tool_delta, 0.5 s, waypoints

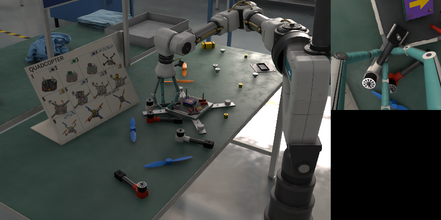R -8 780 1440, -4 100 7, 20 8 -98, 23, tips 0 -16 199, 17 8 199, -17 9 199. Base. Camera 817, 0 49 87, 100 0 0

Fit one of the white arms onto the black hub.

R500500500500500500507t500496500i503502500m496502500 B500500500
